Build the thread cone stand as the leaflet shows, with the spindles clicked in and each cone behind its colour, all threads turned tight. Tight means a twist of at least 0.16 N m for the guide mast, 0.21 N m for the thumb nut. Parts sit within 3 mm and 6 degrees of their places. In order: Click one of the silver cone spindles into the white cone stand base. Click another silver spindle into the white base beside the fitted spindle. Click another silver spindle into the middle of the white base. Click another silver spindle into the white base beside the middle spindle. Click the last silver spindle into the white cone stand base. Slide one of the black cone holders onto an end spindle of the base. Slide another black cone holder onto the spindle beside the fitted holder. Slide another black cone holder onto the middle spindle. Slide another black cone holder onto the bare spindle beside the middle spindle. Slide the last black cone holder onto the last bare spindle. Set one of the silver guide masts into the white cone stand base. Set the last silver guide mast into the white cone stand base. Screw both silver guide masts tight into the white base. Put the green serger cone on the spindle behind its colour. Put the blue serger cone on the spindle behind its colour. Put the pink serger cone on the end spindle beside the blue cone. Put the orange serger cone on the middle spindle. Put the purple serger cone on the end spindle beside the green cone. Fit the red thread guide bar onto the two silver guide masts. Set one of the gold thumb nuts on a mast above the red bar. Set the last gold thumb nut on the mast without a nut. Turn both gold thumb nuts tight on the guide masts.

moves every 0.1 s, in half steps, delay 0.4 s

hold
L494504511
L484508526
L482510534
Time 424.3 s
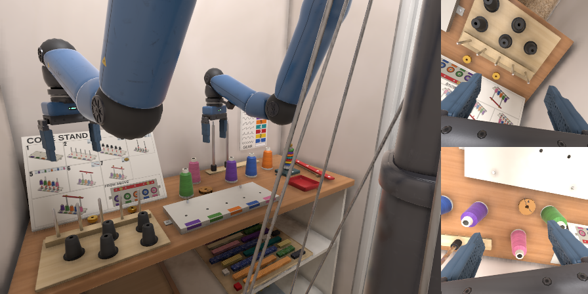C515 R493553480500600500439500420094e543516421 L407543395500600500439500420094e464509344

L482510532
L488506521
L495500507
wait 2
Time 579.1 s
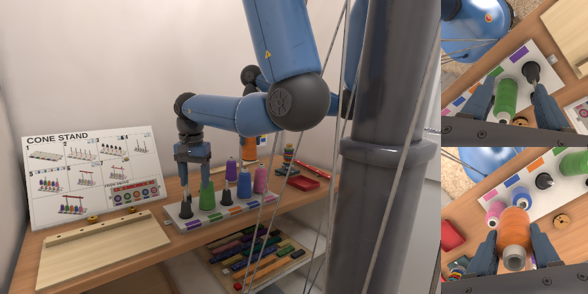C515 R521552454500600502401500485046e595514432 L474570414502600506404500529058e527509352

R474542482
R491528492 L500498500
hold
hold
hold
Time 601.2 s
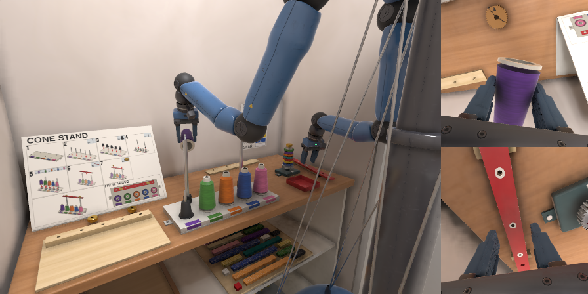C515 R611597540492597524404500471048e643537451 L461554483496596526402501483053e520531422

L451488412534494509500
L464490405539496510500
L489494407543496510500
L517500410548498513500
L547506419550500514500
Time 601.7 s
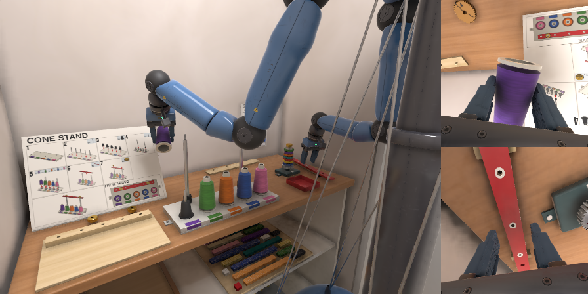C515 R611597540492597524404500471048e643537451 L443549461489585551403500478053e520533409

L571510433547502512500
L584516446543504510500
L589524454543504510500
L582536458540504508500
L572552462534504506500
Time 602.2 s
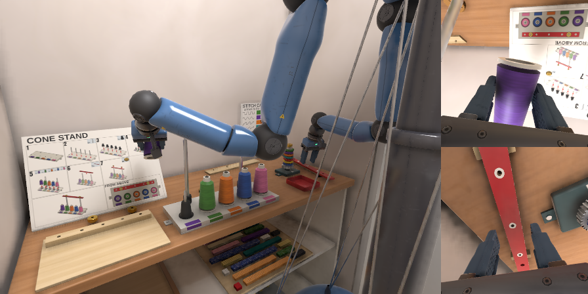C515 R611597540492597524404500471048e643537451 L446550436480554581403500476053e538537400

L554556472524504503500
L529552487513504501500
L511536497
L503516499
hold
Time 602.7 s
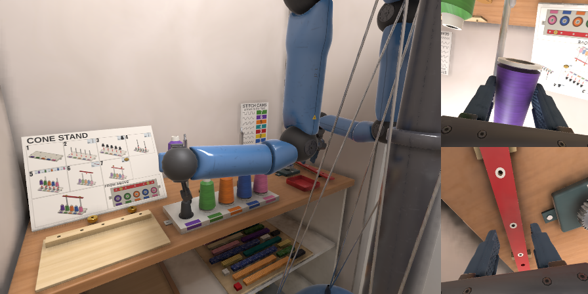C515 R611597540492597524404500471048e643537451 L468559424478520596402500478053e551538404

hold
hold
L503508499500500500490
L503516499
L504516498
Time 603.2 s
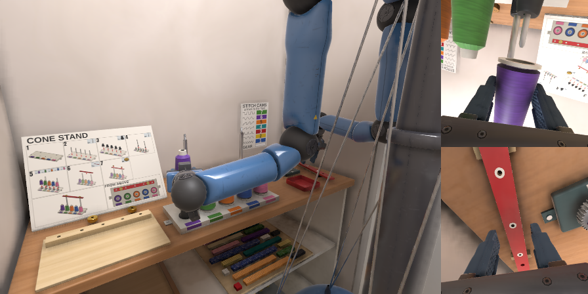C515 R611597540492597524404500471048e643537451 L470565423480517597402500480053e550538404

L502516497
L501530498
R500502500 L500550500
R500518500 L500568500
R500532500503500499500 L500578500
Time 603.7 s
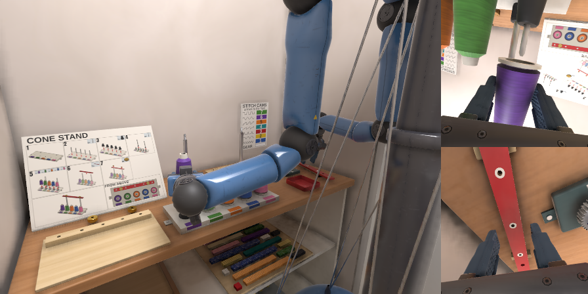C515 R611597540492597524404500471048e643537451 L471569423480517597402500480052e550538403

R502536501 L501572498
R503534499500500500460 L501558498500500500511
R500520500500500500460 L500532500
R500506500500500500460
hold
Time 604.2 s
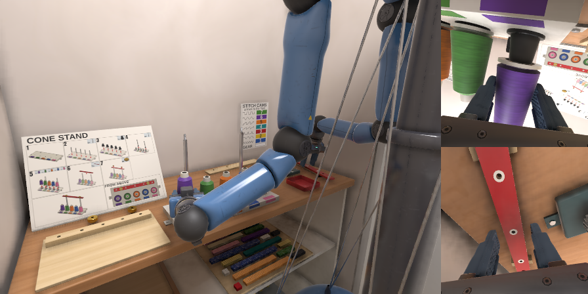C515 R611602540493596525404500471048e643537451 L471587423480516597402500480052e543538400

R500498500500500500467
R500498500 L500500500
R500494500 L500500496
R499472497 L505496477
R496444491502496501500 L508492456
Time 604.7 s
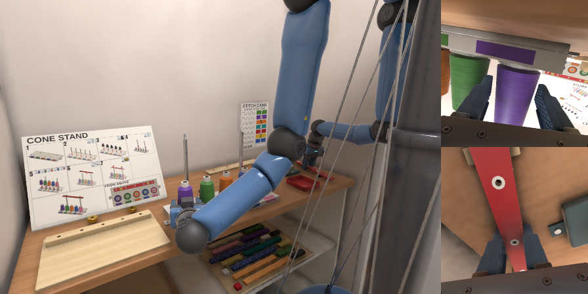C515 R611605540493597525404500471028e643538451 L471591423480516597402500480063e541537398

R490420478508488502500 L508490444497500501500
R485406467511482505500 L505488442494500499500
R479402457513476506500 L484484450482500496500
R472406450513472506500 L456484464469500493500
R457416448512470507500 L433484487454500491500
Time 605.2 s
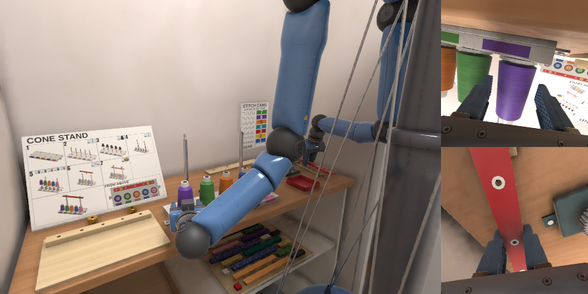C515 R610594538491596527405500467028e644537447 L472590415480517596402500479063e540537396

R441424450510468506500 L418484508443500489500
R429432452507470504500 L422488536443502489500
R420438451504470505500 L433494560446502488500
R413444451503470507500 L450500578448500489500
R410448452501470505500 L469502586450500490500
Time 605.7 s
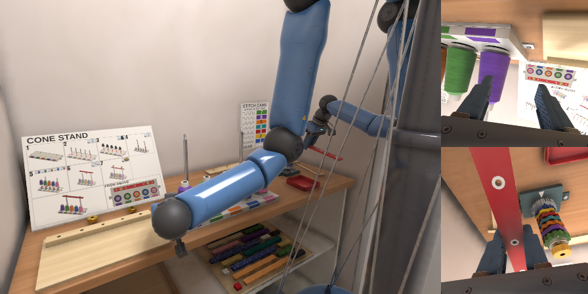C515 R600570525478591534417501444028e652535437 L459585408482550585402500480063e537537396

R409452454502470504500 L490504590451500491500
R406454454502472504500 L505506585454498491500
R403458455501472503500 L510506565465498493500
R403458455499472502500 L510504541477500495500
R402460454499472502500 L506502520489500498500
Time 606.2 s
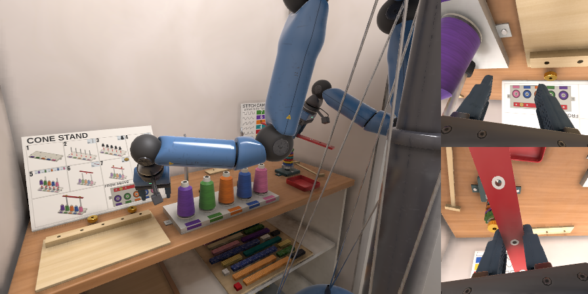C515 R577554512466589530435501424028e653536448 L447585428490586551402500481063e533537402

R403462452501472503500
R404462451499470502500
R406462450498470499500
R406464450498468499500
R406468447498466499500
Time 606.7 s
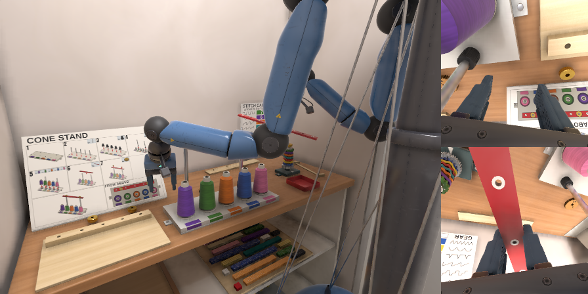C515 R551543499458588521457501410028e636538460 L449586439493594533402500480063e532536405

R408470447499464497500
R411472443499462495500
R414478438500458493500
R417484433502454489500
R419492429502450485500
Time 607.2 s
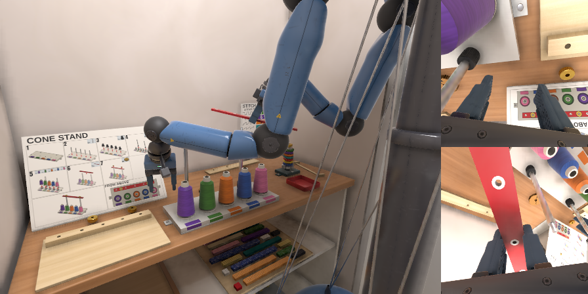C515 R525534485455589506487501401028e611533466 L449586439493594533402500480063e532536405

R423502427503448483500
R431516432505450484500
R442530441506456487500
R463536461502472492500
R483536482502486497500
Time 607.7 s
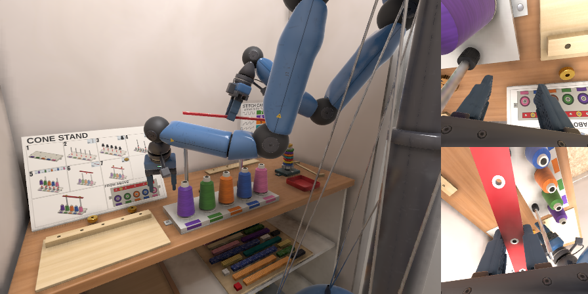C515 R502532467468594490531501405028e587521465 L449586439493594533402500480063e532536405

R496522495
hold
R502500501
hold
hold
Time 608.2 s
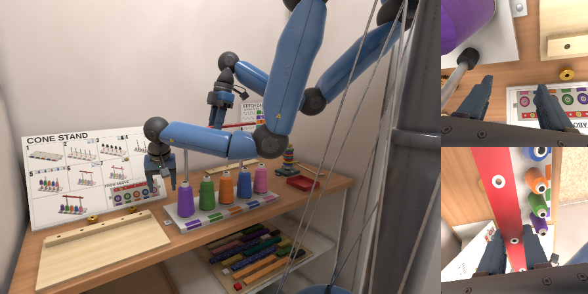C515 R493539457478597487553500415028e579515461 L449586439493594533402500480063e532536405

R502502501
R502504501
R502512501
R500522500
R500526500
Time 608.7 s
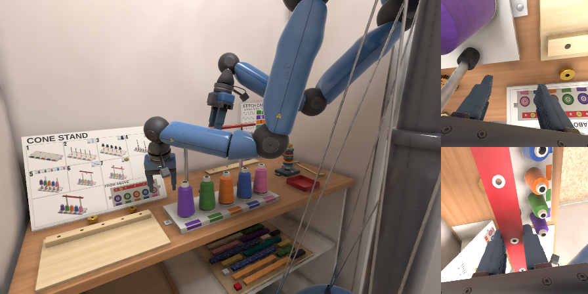C515 R493540457478597487553500415028e580515461 L449586439493594533402500480063e532536405

R500522500
R500514500
hold
hold
R502502501500500500517
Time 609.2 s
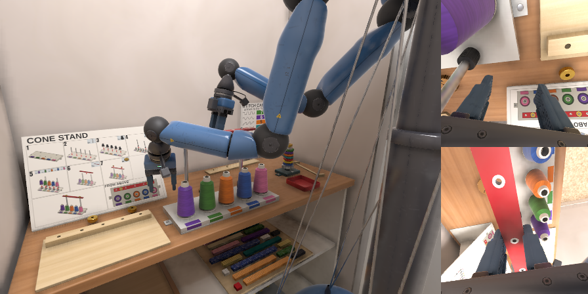C515 R493545458478597487553500415028e581516461 L449586439493594533402500480063e532536405

hold
hold
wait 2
R500500500
R500496500 L500496496502498501500
R500478500 L499484478506488501500
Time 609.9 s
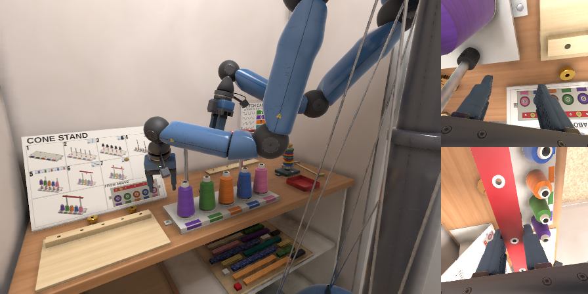C515 R493546458478597487553500415042e582517461 L449586439493594533402500480063e532536405

R501458503501504498500 L498470457511478502500
R500450516502520497500 L505452438514466504500
R500454538501538494500 L515438434515460507500
R501472564503556490500 L535436454507460504500
R500490584503566488500 L554440481497464498500
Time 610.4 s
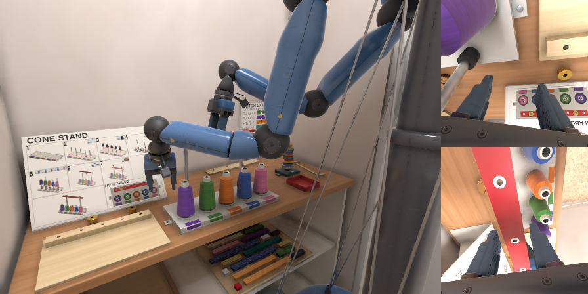C515 R493543458478597487552500415045e580515462 L449584435490593536403500474063e534537404

R501514594502570489500 L570448512487472490500
R501532594502568489500 L581456536482480487500
R501548590498568487500 L586466550479486485500
R499552586497570489500 L587474558480492483500
R500554580496570491500 L590480560483496485500
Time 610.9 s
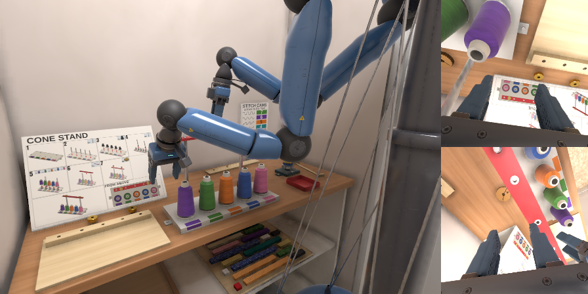C515 R493535473482598498508500400045e576511467 L458568424476591534418500443063e550538402

R502552574495564492500 L593486559488500488500
R501538557497550493500 L595494556495504492500
R501524536498534496500 L596500554501510498500
R502512515500516500500 L595510548509516505500
L590518541515518509500
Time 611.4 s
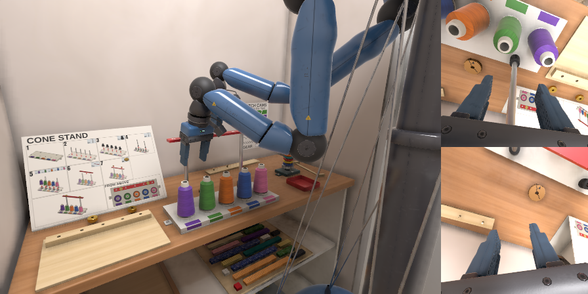C515 R493549497494600503446500416045e573505477 L481560438485598516424499435063e556537398

L572518528517518510500
R499498497500500500500 L548514517515514509500
L524510510510508503500
hold
hold
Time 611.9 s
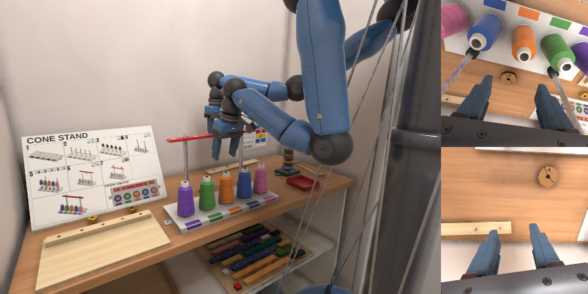C515 R494554504497600503429500429045e572503479 L506562451484596523417500444063e567533381

hold
hold
B499502500
B498506500
B498512500
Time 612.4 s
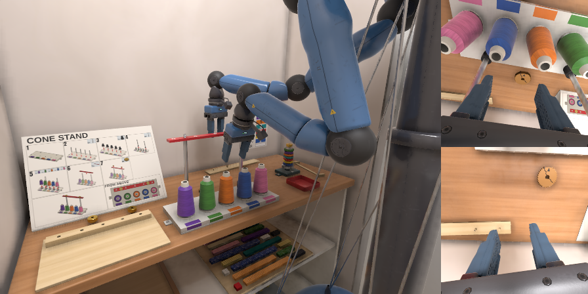C515 R493554504497600503429500430045e571503479 L510564452483594529415500448063e569531376

B497516500
B495521500
R497500498 B494525500
B494529500
B493532500
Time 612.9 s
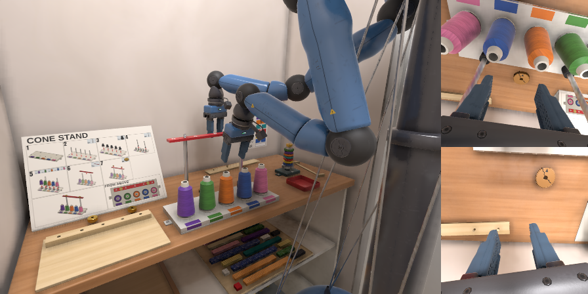C515 R492554502497600503429500429045e568503476 L508563450482594529415500448063e566531373

B492535500
B491538500
B491541500
B490544500
B489546501
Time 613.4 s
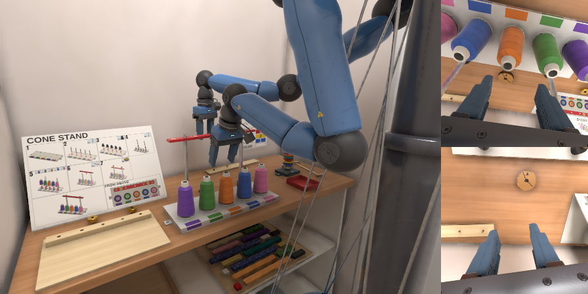C515 R480554491497600503429500429045e556503464 L497564439483594529415500448063e554531362

B489547501
B489548500
B489549500
B489550500
B489551500
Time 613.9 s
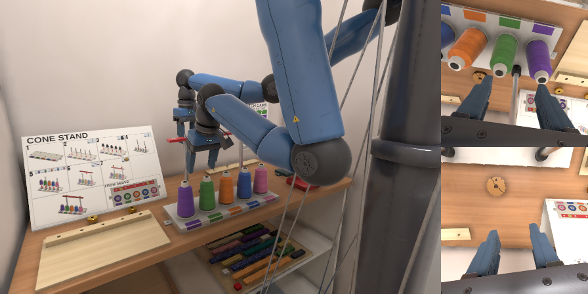C515 R462554473497600503429500429045e538503447 L479564422483594529415500448063e536531344

B489550500
B489549500
B489547500
B489546500
B490543500
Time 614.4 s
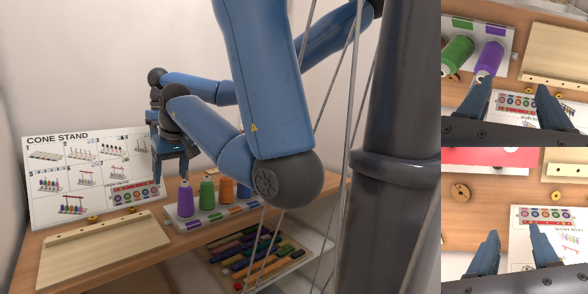C515 R442554454497600503429500429045e518503427 L459564402483594529415500448063e516531324

B491541500
B491538501
B492535501
B493532500
B494528500
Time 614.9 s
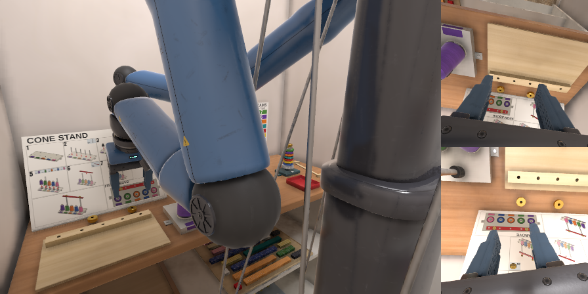C515 R423554435497600503429500429045e500503409 L440564384483594529415501448063e498531307

B495524500
B496520500
B496516500
B497511500
L502498501 B498506500
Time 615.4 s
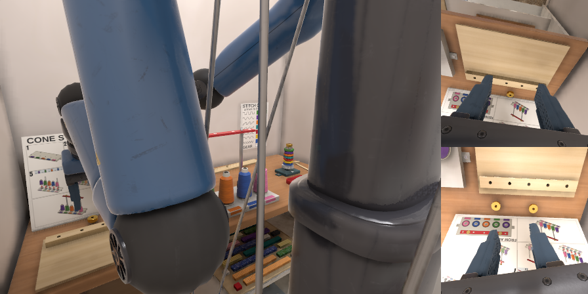C515 R410554422497600503429500429045e487503397 L427564371483594529415501447063e486531295

hold
hold
hold
hold
hold
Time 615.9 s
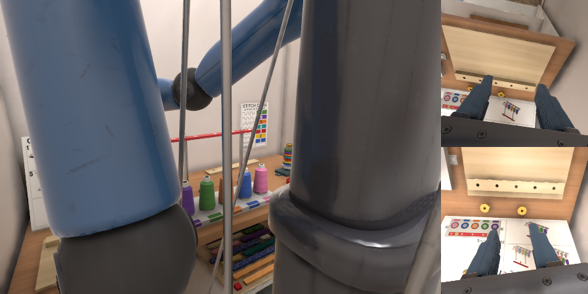C515 R405554418497600503429500429045e483503393 L422564366483594529415501448063e482531291

hold
hold
hold
hold
R502502501 L500502500
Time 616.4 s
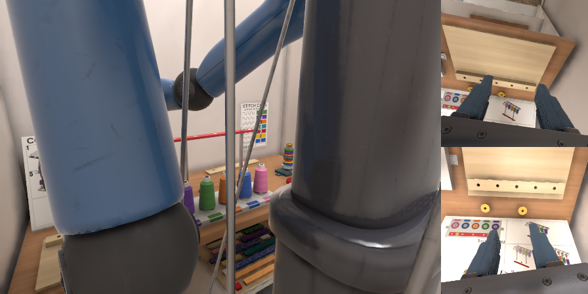C515 R406554418497600503429500429045e484503394 L422564367483594529415500447063e482531291

R500512500e500512500 L500512500e500512500
R500528500e500530500 L500528500e500530500
R500542500e500542500 L500542500e500540500
R500548500e500542500 L500548500e501540498
R500548500e500540500 L500548500e502538497
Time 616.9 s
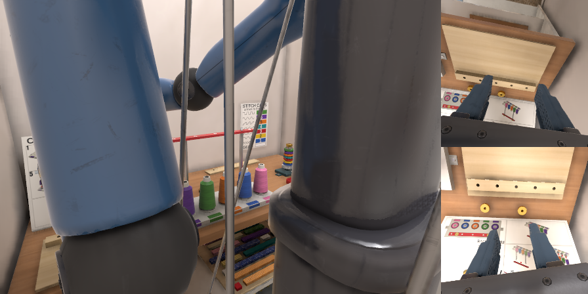C515 R406554418497600503429500429045e484504393 L422564367483594529415500448063e482532291

R500542500e500540500 L500542500e501540498
R500534500e500540500 L501534498e499542502
R500520500e498534499 L500520500e498538503
hold
hold
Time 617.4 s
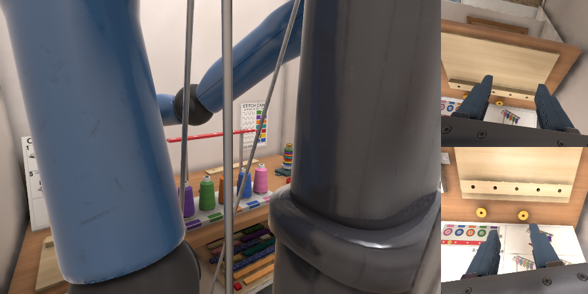C515 R406567418497600503429500429045e484515393 L422576367483594529415500448063e482543291

hold
hold
hold
R512514512498504499500
R525530525498510499500
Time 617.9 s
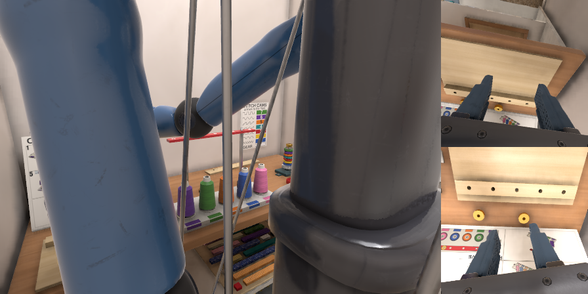C515 R406570418497600503429500429045e483519394 L422580367483594529415500447063e482548291

R537544539498514499500
R545554549497516498500
R547562550497518498500
R543566548498518499500
R536566541498516499500
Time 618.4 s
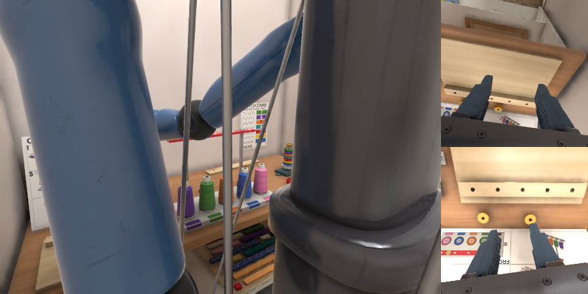C515 R410576423498600502425500434045e487522396 L422580367483594529415500448063e482548291

R528566531498512499500
R517552518500508500500
R507536507
R501518503
hold
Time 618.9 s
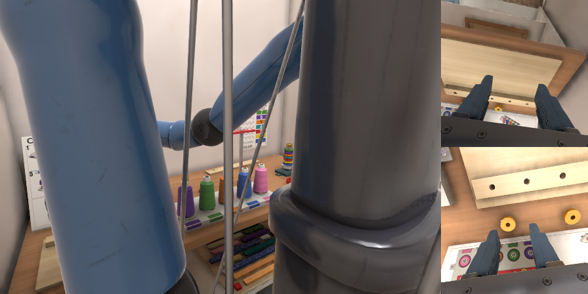C515 R421594435500600499416500446045e493526401 L422580367483594529415500448063e482548291

hold
hold
hold
hold
hold
R499500497
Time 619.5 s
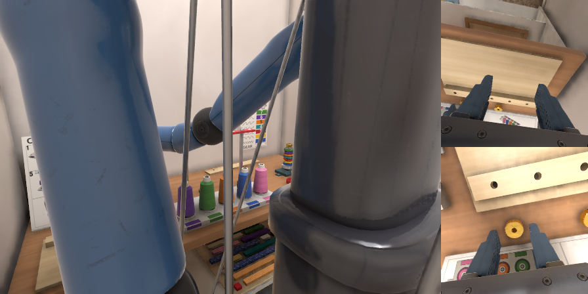C515 R422599436500600500415500447045e493526402 L422580367483594529415500448063e482548291

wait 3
R502512501
R502526501
R501530503501500498500
R501526503
R500516500
